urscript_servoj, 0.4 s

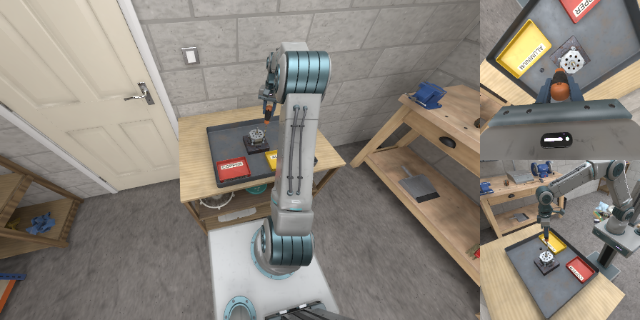R joints 13 35 -2 78 2 68 17, 625 -144 271, 0 1 -100, 54 84 1, 31. Torso joints 553. Base. Camera -3 134 756, 60 -13 -79, -21 -98 0
servoj([0.2323, 0.6034, -0.0324, 1.3647, 0.0301, 1.1790, 0.3047])
rq_move(183)
set_torso([0.553])
set_base([0.000, 0.000, 0.0000])

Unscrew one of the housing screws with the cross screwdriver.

servoj([0.0961, 0.6099, -0.2486, 1.3721, 0.1650, 1.1836, 1.1814])
rq_move(255)
set_base([0.000, 0.000, 0.0003])
